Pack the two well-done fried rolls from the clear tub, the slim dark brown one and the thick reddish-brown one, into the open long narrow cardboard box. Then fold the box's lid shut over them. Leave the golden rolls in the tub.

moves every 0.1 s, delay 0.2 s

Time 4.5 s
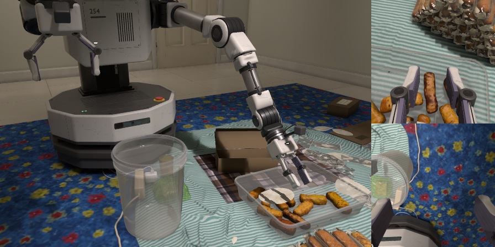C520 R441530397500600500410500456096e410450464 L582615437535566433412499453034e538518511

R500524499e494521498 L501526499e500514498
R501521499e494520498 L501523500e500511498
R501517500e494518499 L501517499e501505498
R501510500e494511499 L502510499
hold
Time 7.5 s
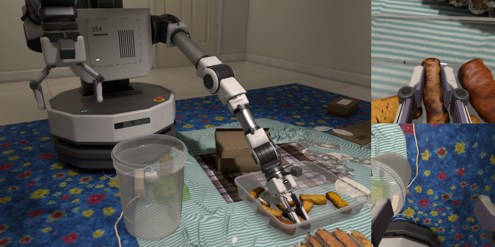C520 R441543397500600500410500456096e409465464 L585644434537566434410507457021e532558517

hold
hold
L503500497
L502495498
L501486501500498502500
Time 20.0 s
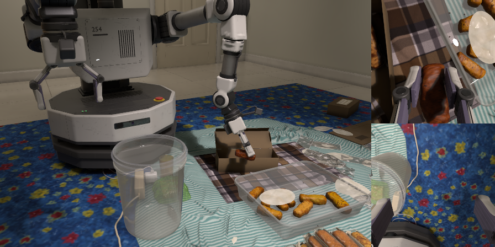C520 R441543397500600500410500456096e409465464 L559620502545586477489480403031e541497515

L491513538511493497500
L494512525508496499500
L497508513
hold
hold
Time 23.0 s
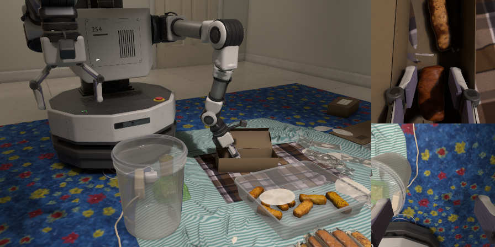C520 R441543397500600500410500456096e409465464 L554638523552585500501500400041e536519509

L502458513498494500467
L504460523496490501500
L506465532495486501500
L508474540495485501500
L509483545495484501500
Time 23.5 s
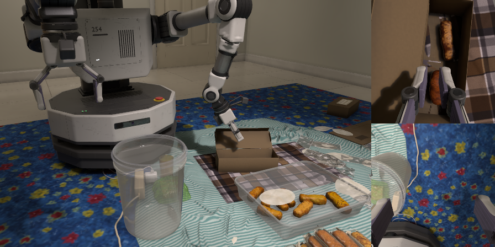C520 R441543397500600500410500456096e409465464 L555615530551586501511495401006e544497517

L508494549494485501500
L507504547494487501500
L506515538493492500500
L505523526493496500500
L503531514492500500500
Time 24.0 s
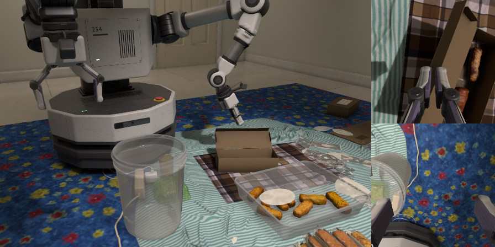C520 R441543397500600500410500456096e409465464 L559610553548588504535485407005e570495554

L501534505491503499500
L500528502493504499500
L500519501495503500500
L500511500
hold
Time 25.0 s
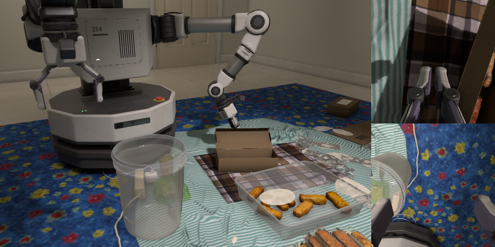C520 R441543397500600500410500456096e409465463 L561625558548587489532471410005e576513565

L500488488
L501487485
L501487483
L501488479501500500500
L501489475502499500500
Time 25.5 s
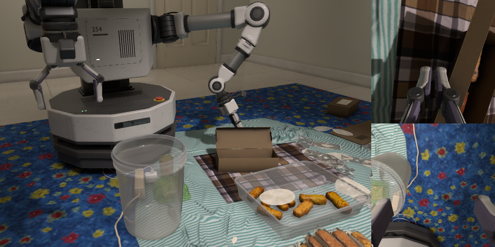C520 R441543397500600500410500456096e409465463 L561618553548587489532471410005e575506564

L501493471504498500500
L501497468506497500500
L501503467506497500500
L501508467504497501500
L501515469502498501500
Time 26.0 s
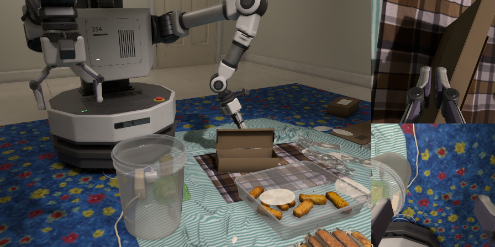C520 R441543397500600500410500456096e409465464 L561613538549587497535477409005e564495542

L501521472
L500526478
L500529483
L500526490
L501520495
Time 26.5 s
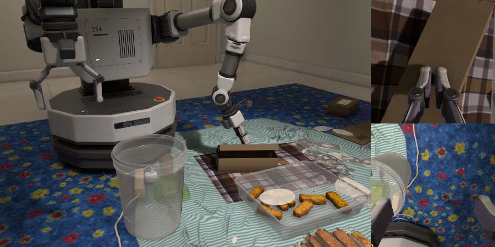C520 R441543397500600500410500456096e409465464 L561622524549587501537480409005e548498521

L500513498
L500507499
hold
L501503500
hold
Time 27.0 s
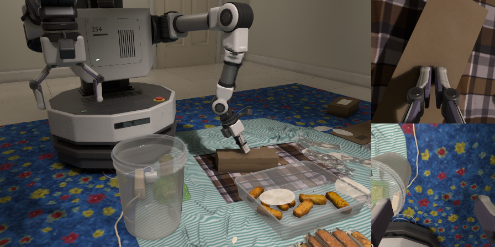C520 R441543397500600500410500456096e409465464 L561629522549587500537480409005e545506516

hold
L500499500
L500494500
L500486500
L500480500500500500540
L501473499500500500540
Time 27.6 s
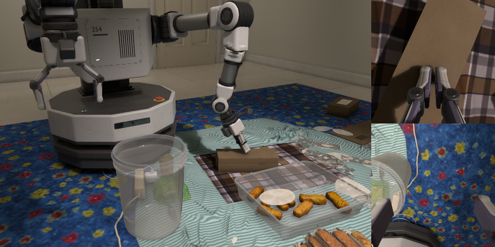C520 R441543397500600500410500456096e409465464 L561627522548587500537480409005e545505517

L501469499501500500540
L500467500501500500540
L500469500500500500526
L500476500
L501485500
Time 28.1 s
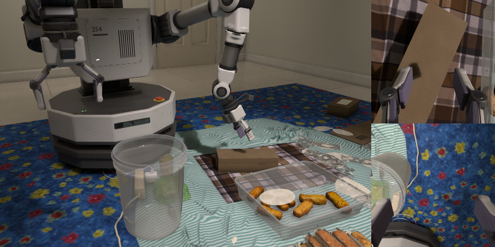C520 R441543397500600500410500456096e409465464 L561612522549587500537480409060e546489522

L501494500
hold
hold
hold
hold
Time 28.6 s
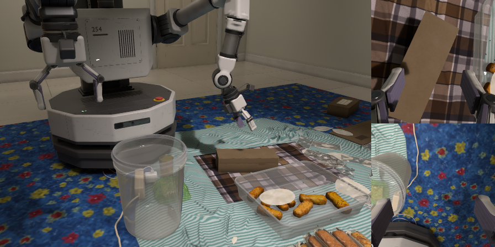C520 R441543397500600500410500456096e409465464 L561604522549587500537480409070e547481527

hold
hold
hold
hold
hold
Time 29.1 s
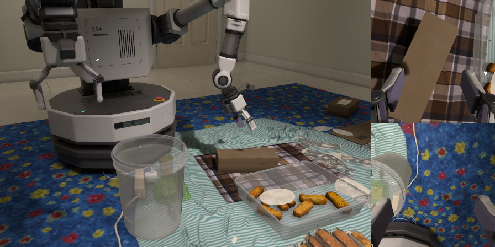C520 R441543397500600500410500456096e409465464 L561604522549587500537480409070e547482527

hold
hold
hold
hold
hold
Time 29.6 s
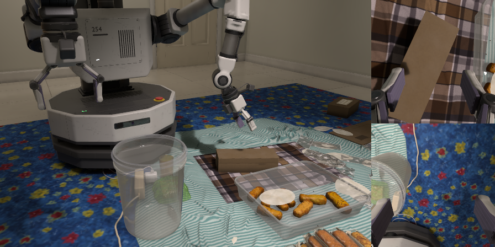C520 R441543397500600500410500456096e409465464 L561604522549587500537480409070e547482527

hold
hold
hold
hold
hold
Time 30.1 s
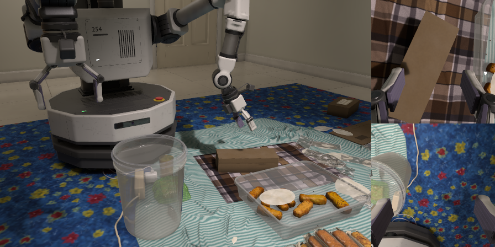C520 R441543397500600500410500456096e409465464 L561604522549587500537480409070e547482527

done
